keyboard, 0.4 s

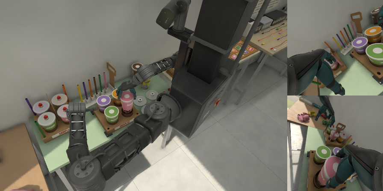R -49 940 830, 0 100 -3, -100 0 3, 82, tips 15 0 125, 21 99 126, 4 95 126, -12 93 122. L -296 929 657, 0 100 0, 48 0 -88, 89, tips 14 5 124, 24 -98 126, 6 -99 125, -10 -40 66. Base. Camera 1151, 4 74 67, 100 -6 0

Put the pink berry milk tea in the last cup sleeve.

R> a1 f42 s1 x15 ring 0 1 0
